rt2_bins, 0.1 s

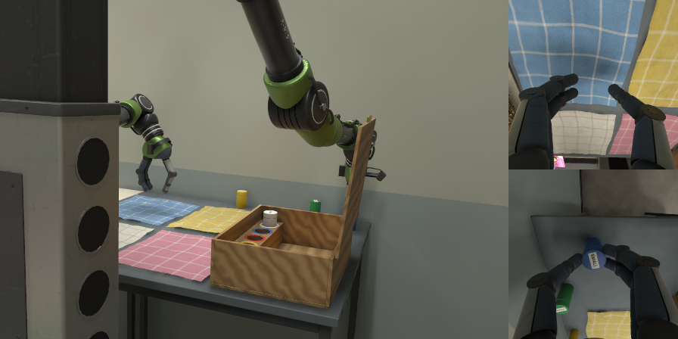R 730 -342 855, 0 0 -100, -99 -14 0, 26, tips 0 -22 145, 12 21 146, -12 21 147. L 574 219 888, 0 0 -100, -1 -100 0, 44, tips 0 31 146, 12 -30 147, -12 -30 147. Base. Camera -590 -529 1200, 92 35 -18, 36 -93 5

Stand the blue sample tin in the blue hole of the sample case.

0 128 128 131 128 128 128 232 128 128 128 128 127 128 128 128 128 128 128 128 128 128 128 166 128 128 128 128 128 128 128 128 128 128 128 128
